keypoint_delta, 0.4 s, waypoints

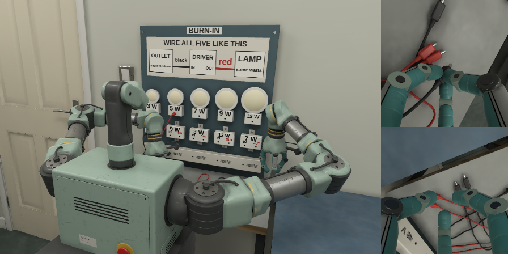R 328 450 959, 5 99 11, -95 8 -29, 24, tips 0 -20 147, 17 10 147, -17 10 147. L -120 525 1049, 14 96 -24, 53 -28 -80, 5, tips 0 6 143, 12 -5 146, -11 -4 146. Base. Camera 583, 1 28 96, 100 -2 0

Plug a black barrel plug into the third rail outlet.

R501500500503500501494501499t500500500i500501500m500501500 L552483454506511565485503558t500486491i476512483m524512483 B500500500
